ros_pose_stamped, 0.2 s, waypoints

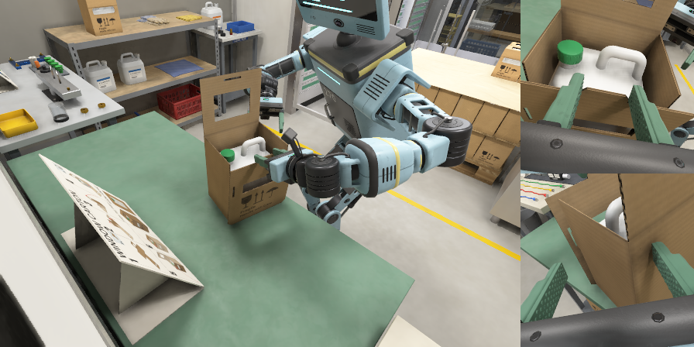R 481 169 1010, 31 90 -31, 95 -32 1, 90. L 550 369 1048, 23 -92 -33, -97 -24 0, 49. Base. Camera 796 964 1503, -28 -73 -63, -94 32 4
right_pose: {position: {x: 0.4813, y: 0.1691, z: 1.0100}, orientation: {x: -0.655, y: -0.475, z: -0.481, w: 0.338}}
right_gripper: {position: 0.0905}
left_pose: {position: {x: 0.5496, y: 0.3690, z: 1.0479}, orientation: {x: 0.644, y: -0.501, z: 0.455, w: 0.357}}
left_gripper: {position: 0.0487}
base: {forward: 0.0000, left: 0.0000, turn_left: 0.000}

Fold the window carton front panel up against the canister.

right_pose: {position: {x: 0.4813, y: 0.1697, z: 1.0099}, orientation: {x: -0.654, y: -0.476, z: -0.481, w: 0.339}}
right_gripper: {position: 0.0903}
left_pose: {position: {x: 0.5520, y: 0.3581, z: 1.0478}, orientation: {x: 0.642, y: -0.502, z: 0.456, w: 0.358}}
left_gripper: {position: 0.0387}
base: {forward: -0.0002, left: 0.0000, turn_left: 0.000}
